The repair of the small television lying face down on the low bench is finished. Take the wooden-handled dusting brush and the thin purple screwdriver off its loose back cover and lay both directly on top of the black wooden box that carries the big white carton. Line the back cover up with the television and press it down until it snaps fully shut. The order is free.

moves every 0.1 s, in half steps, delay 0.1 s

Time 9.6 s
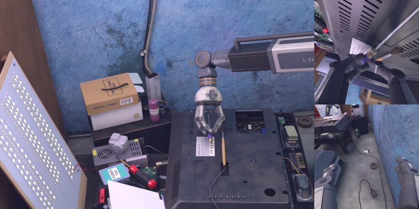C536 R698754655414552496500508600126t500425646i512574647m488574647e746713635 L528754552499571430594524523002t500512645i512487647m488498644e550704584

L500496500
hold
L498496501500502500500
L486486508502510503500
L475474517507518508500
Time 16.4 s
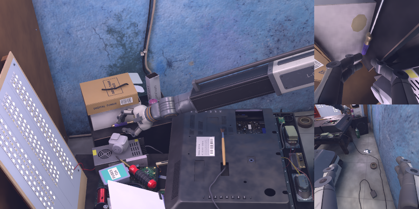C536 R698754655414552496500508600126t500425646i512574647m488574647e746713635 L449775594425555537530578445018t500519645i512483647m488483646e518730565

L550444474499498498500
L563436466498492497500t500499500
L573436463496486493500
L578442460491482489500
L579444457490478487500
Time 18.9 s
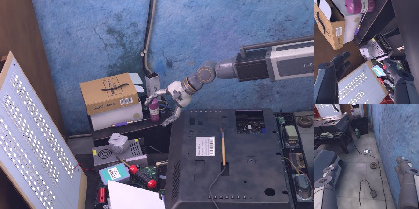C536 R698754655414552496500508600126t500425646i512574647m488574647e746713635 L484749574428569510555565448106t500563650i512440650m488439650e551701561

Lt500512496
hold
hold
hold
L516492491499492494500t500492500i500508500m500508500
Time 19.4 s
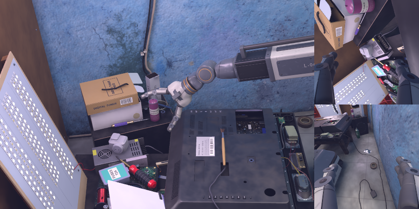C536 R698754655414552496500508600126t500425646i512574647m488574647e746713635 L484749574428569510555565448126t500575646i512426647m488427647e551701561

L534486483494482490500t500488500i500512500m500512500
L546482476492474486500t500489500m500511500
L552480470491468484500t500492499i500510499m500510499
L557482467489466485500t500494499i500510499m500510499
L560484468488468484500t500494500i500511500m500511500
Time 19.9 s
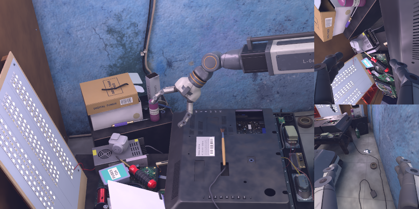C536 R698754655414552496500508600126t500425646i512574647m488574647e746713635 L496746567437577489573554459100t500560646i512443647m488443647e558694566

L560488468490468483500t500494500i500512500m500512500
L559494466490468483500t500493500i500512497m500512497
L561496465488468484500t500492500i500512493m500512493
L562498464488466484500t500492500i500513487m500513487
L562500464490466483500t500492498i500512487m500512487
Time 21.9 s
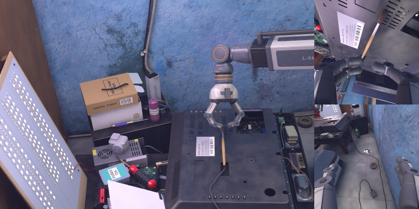C536 R698754655414552496500508600126t500425646i512574647m488574647e746713635 L538750542496582443597517517018t500519628i512484630m488484630e564695567

L498548485t500500501i500498501m500498501
L500538488
L500526493
L501518497
L499516498
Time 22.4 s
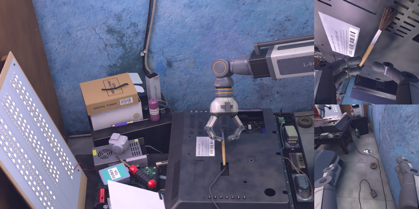C536 R698754655414552496500508600126t500425646i512574647m488574647e746713635 L538760539496582443597517517020t500519629i512482631m488482631e563702566

L500516500
L500516500
L500510500
hold
hold
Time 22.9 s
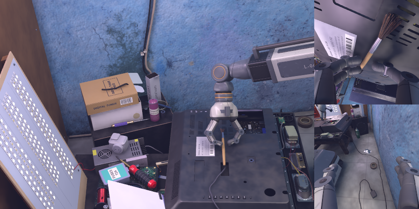C536 R698754655414552496500508600126t500425646i512574647m488574647e746713635 L538763539496582443597517517020t500519629i512482631m488482631e563705566

L502500499
L500502500t500495500i500504500m500504500
Li500505500m500505500
Lt500495500m500505500
Lt500497500i500505500m500505500
Lt500497500i500505500m500505500
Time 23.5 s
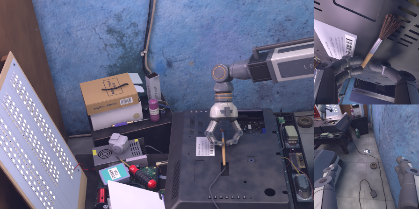C536 R698754655414552496500508600126t500425646i512574647m488574647e746713635 L538763539495582443597517517010t500514629i512485631m488487631e563705566

Lt500497500i500501500m500505500
Lt500497500m500505500
Lt500497500m500505500
Lt500496500m500504500
Lt500496500m500503500
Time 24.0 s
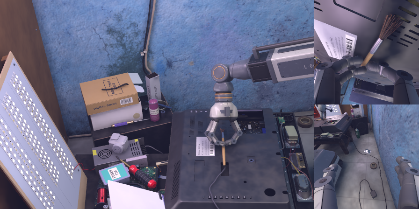C536 R698754655414552496500508600126t500425646i512574647m488574647e746714635 L538763539495582443597517517003t500509629i512485631m488494631e563705566

Lt500496500
Lt500501499m500501499
Lt500500499i500503499m500502499
Lt500499498m500503498
Li500504498
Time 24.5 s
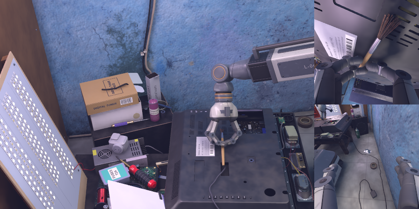C536 R698754655414552496500508600126t500425646i512574647m488574647e746713635 L538763539495582443597517517000t500507629i512485631m488497630e563705566

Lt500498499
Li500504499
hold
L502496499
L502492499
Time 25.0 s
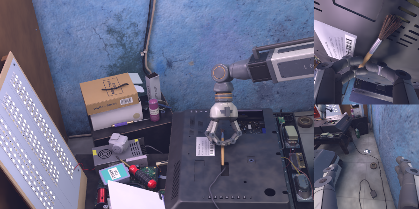C536 R698754655414552496500508600126t500425646i512574647m488574647e746713635 L538763539496582443597517517000t500507628i512486630m488497630e563705566

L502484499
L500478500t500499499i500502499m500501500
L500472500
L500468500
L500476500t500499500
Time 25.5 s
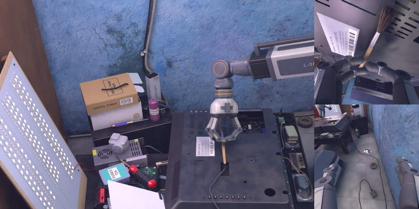C536 R698754655414552496500508600126t500425646i512574647m488574647e746713635 L538758539496582443597517517000t500507628i512488630m488497630e564701565

Li500501500
hold
Lt500498499i500501499
Li500501500m500501499
Lt500501500i500499500m500498500
Lt500507501i500497501m500492500
Lt500510502i500495501m500488501
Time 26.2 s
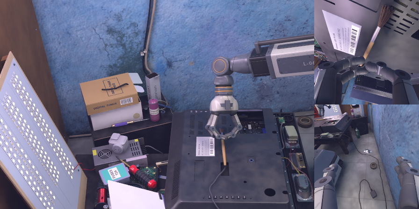C536 R698754655414552496500508600126t500425646i512574647m488574647e746713635 L538757539496582443597517517000t500508629i512488630m488495630e564700565

Lt500509501m500489501
hold
hold
hold
hold
L501502497501498506500
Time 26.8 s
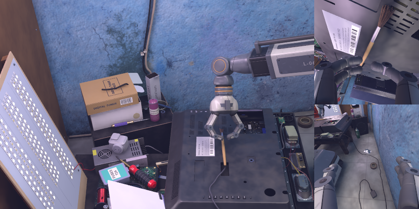C536 R698754655414552496500508600126t500425646i512574647m488574647e746713635 L538757539496582443597517517016t500517630i512484631m488484631e564700565

L501508497502496511500
L502512499501496513500
L500512500501498513500
L500514500502498511500
L500516500501498506500
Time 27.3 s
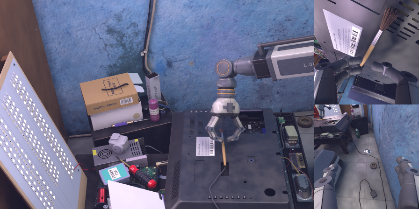C536 R698754655414552496500508600126t500425646i512574647m488574647e746713635 L538760539489582443595526519016t500517630i512484631m488484631e567703565

L500518500500498504500
L500518500
hold
hold
L499504498
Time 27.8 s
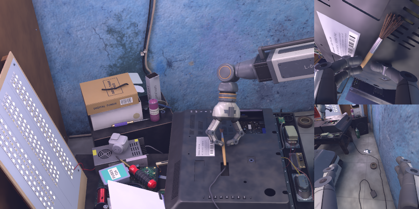C536 R698754655414552496500508600126t500425646i512574647m488574647e746713635 L538763539488581443594528521015t500516629i512484631m488484631e567705565

Lt500501501
hold
L497504499t500502501
L495504499t500496501i500504500m500505500
Lt500495501i500505500
Li500505500m500506499
Lt500496500i500505500m500506499
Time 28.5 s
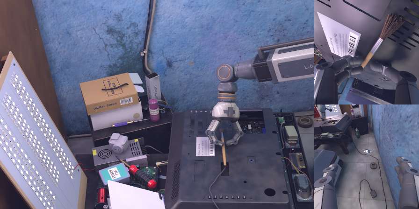C536 R698754655414552496500508600126t500425646i512574647m488574647e746714635 L538763539488582444594527521009t500514630i512487631m488488631e567705565

Lt500496500i500505500m500505500
Lt500496500i500505500m500505500
Lt500499500i500500499m500504500
Lt500499498i500502499m500501499
Lt500497497i500503498m500501498
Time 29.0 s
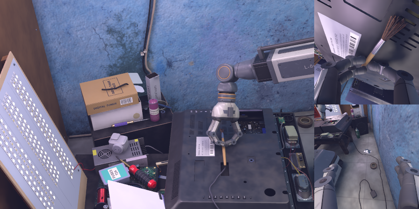C536 R698754655414552496500508600126t500425646i512574647m488574647e746713635 L537763539488582443594528521002t500511630i512490631m488495631e567705565

Lt500495497i500505498m500502498
Lt500495497
Lt500494497i500506498m500502499
hold
hold
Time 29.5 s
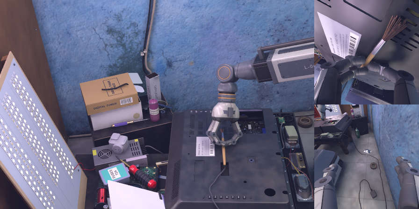C536 R698754655414552496500508600126t500425646i512574647m488574647e746713635 L537764539488582443594528521000t500511629i512490630m488497628e567705565

L500498500
L500494500
L499488498
L499480498t500497498
L500470500t500498499i500505498m500499501
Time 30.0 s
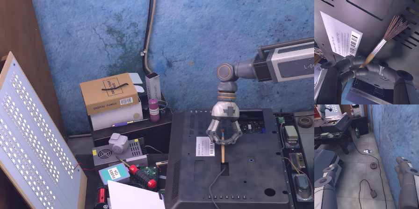C536 R698754655414552496500508600126t500425646i512574647m488574647e746713635 L537762539488581443594528521000t500510629i512490631m488497628e567704565

L500466500
L500476500t500498499
hold
hold
hold
L485482513502510503500
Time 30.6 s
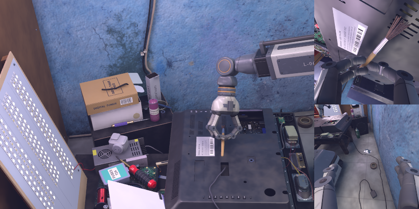C536 R698754655414552496500508600126t500425646i512574647m488574647e746713635 L537757539488581443594529521000t500510630i512491631m488496629e567700565

L465466527506520506500
L450456538508528507500
L444456544509532508500
L439466546510536510500
L439480546510536510500
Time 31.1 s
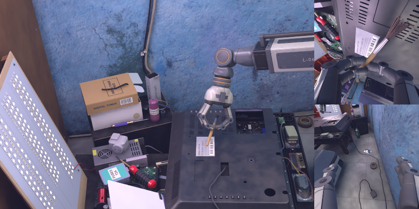C536 R698754655414552496500508600126t500425646i512574647m488574647e746713635 L526749548472584453594533502000t500510630i512491631m488496629e566692567

L439490546510536510500
L439498546510536510500t500497498i500505497
L438500545510534510500t500498499
L440500544510534510500t500497498
L440500544512536509500
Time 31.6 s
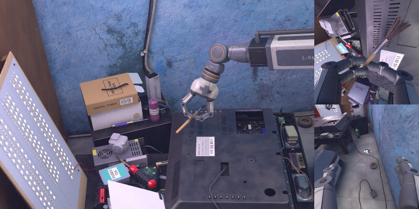C536 R698754655414552496500508600126t500425646i512574647m488574647e746713635 L509747561453584473588542476000t500511630i512491631m488496629e560692568

L440502544510536510500t500496498i500506497m500501500
L438502545510534510500t500495497m500501499
L439500546510534510500i500507496m500502499
L438500545510536510500
L438502545510536510500t500494497
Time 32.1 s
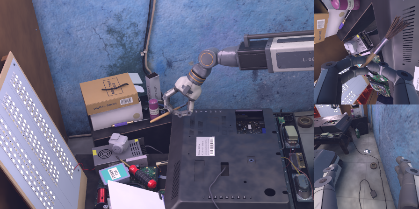C536 R698754655414552496500508600126t500425646i512574647m488574647e746713635 L492748573441581497573552454000t500510630i512491631m488498628e550695567

L433512543511534507500
L427522542511534507500
L423538539509532508500
L422552533508530509500
L424564528507526508500
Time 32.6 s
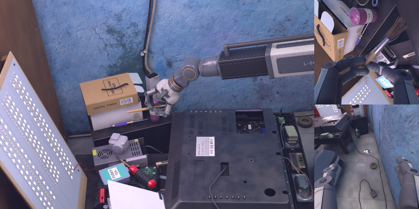C536 R698754655414552496500508600126t500425646i512574647m488574647e746713635 L473755585439575523552561440000t500509630i512491631m488498628e532705565

L428566523507522505500
L440562520505516504500
L453554518505510504500
L463548516502506503500t500496498m500500501
L471546514t500497498m500499501
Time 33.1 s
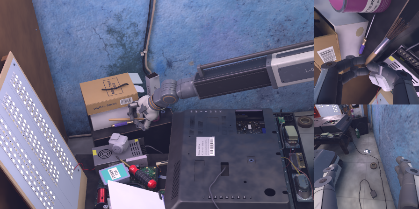C536 R698754655414552496500508600126t500425646i512574647m488574647e746713635 L456771591440571536540566436000t500509630i512491631m488498628e516721565

L480536514
L487526510
L491520505
L493516504
L497508502
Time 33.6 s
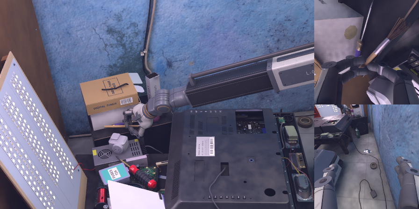C536 R698754655414552496500508600126t500425646i512574647m488574647e746713635 L452780594440571536539566436000t500510630i512491631m488498628e512729567

hold
Lt500498499i500505497m500499501
hold
hold
Li500506497
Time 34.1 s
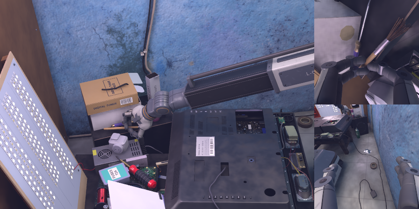C536 R698754655414552496500508600126t500425646i512574647m488574647e746713635 L452781594440571536539566436000t500510630i512491631m488497629e511729567

L500496500t500497498
Lm500500499
Li500506496
L499496498m500501500
Lt500498499i500505497m500499501
hold
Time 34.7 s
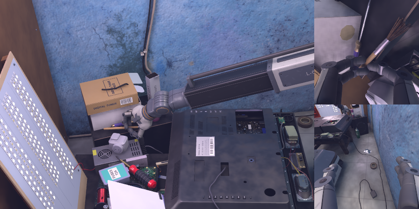C536 R698754655414552496500508600126t500425646i512574647m488574647e746713635 L451781594440571536539566436000t500510630i512491631m488498629e511729567

L501498502
L500500507t500497498
L500502507i500506497
hold
L499500503
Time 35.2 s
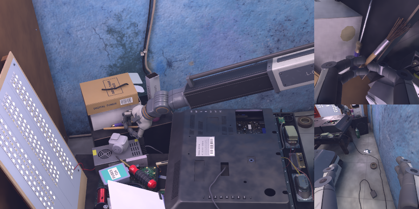C536 R698754655414552496500508600126t500425646i512574647m488574647e746713635 L451781595440571536539566436000t500510630i512491631m488497629e511729568

Lt500496498i500507496m500501500
hold
Lt500498499i500504498
Lt500501500i500501500m500499500
Lt500502500i500498500m500498500
Lt500503500i500497500m500496500
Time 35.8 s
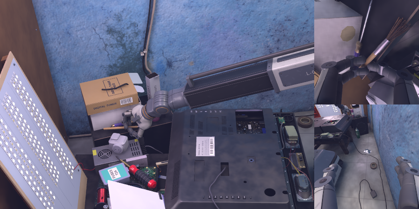C536 R698754655414552496500508600126t500425646i512574647m488574647e746713635 L451781595440571536539566436000t500511629i512491631m488497629e511729568

L501500502t500504500i500496500m500495500
Lt500507501i500494500m500490501
Lt500508501i500496499
Lt500508501m500493501
Lt500507502m500496501
